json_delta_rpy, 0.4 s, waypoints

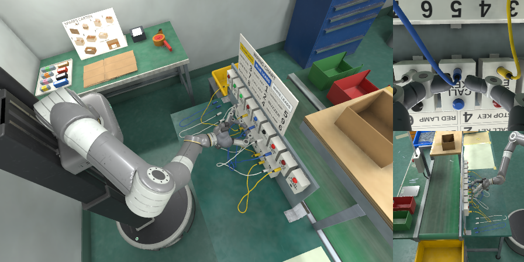R 664 -183 965, 97 -13 -20, 14 99 7, 15, tips 0 -20 158, 30 125 157, 0 18 160, -30 125 157. Base. Camera 286 -576 1781, 17 53 -83, 87 -48 -13

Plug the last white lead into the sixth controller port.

{"arm": {"position": {"x": 1.3, "y": -0.1, "z": -0.9}, "rotation": {"roll": 0.0, "pitch": 0.1, "yaw": 0.0}, "grip": 0.04, "thumb": {"thumb_x": 0.0, "thumb_y": 5.0, "thumb_z": 0.0}, "middle": {"middle_x": 0.0, "middle_y": -5.0, "middle_z": 0.0}, "ring": {"ring_x": 0.0, "ring_y": 0.1, "ring_z": -0.1}}}
